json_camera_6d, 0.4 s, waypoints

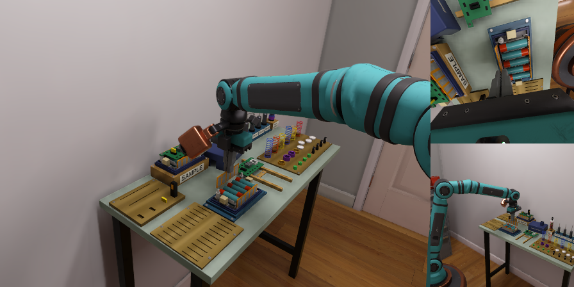R 39 71 921, -6 89 44, 79 31 -53, 1. Camera 1348, 6 -89 -45
{"arm": {"position": [0.039, 0.071, 0.921], "rotation": [0.610, -0.319, 0.725, 0.790, 0.314, -0.527], "gripper": 0.001}}

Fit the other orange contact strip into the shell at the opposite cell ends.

{"arm": {"position": [0.039, 0.077, 0.924], "rotation": [0.603, -0.321, 0.730, 0.795, 0.310, -0.521], "gripper": 0.000}}
